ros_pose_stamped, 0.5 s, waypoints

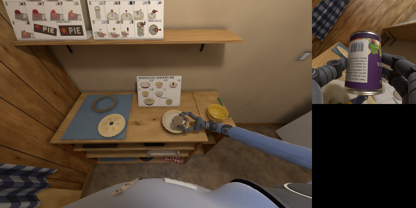R 567 -196 147, 10 98 17, 76 -18 62, 59, tips 0 -41 176, 15 40 178, -15 41 178. Base. Head 0 49. Camera 133 -9 835, 66 0 -75, 0 -100 -1
pose: {position: {x: 0.5670, y: -0.1958, z: 0.1473}, orientation: {x: -0.305, y: -0.567, z: -0.706, w: 0.295}}
gripper: {position: 0.0593}
thumb: {thumb_x: 0.0000, thumb_y: -0.0413, thumb_z: 0.1764}
index: {index_x: 0.0152, index_y: 0.0405, index_z: 0.1777}
middle: {middle_x: -0.0152, middle_y: 0.0405, middle_z: 0.1780}
base: {forward: 0.0000, left: 0.0000, turn_left: 0.000}
head: {pan: 0.000, tilt: 0.848}

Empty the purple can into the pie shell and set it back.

pose: {position: {x: 0.5674, y: -0.1954, z: 0.1510}, orientation: {x: -0.277, y: -0.625, z: -0.689, w: 0.240}}
gripper: {position: 0.0444}
thumb: {thumb_x: 0.0000, thumb_y: -0.0202, thumb_z: 0.1708}
index: {index_x: 0.0152, index_y: 0.0239, index_z: 0.1747}
middle: {middle_x: -0.0152, middle_y: 0.0237, middle_z: 0.1742}
head: {pan: 0.001, tilt: 0.847}
